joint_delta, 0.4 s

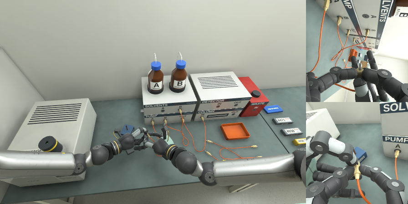R joints 36 47 -98 120 35 -34 144, 473 -20 172, 74 53 -42, 49 -84 -22, 4, tips 0 -12 143, 23 95 136, 0 9 145, -23 96 135. L joints 60 43 -121 105 31 -2 -124, 487 -10 164, 47 -84 -26, 13 -23 96, 6, tips 0 16 129, 23 -86 142, 0 -7 131, -23 -78 145. Torso joints 854. Base. Camera 132 -8 798, 66 -6 -75, -10 -100 0

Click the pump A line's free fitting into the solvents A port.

R500500500500500500500496t500534477i500489507m500452458r500490507 L501503500502499502500506t500504500i500502502m500495500r500500500 B500500500
